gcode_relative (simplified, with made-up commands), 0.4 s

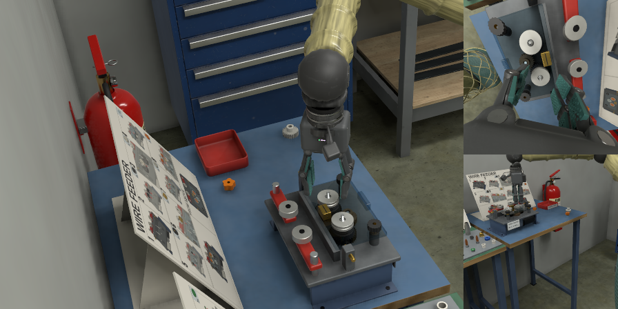R 790 -191 153, 0 0 -100, 67 -74 0, 53. Camera 1400 611 1009, -37 -70 -61, -84 53 -11

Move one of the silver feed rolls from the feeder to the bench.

G91 G1 X-0.9 Y2.2 Z-20.4
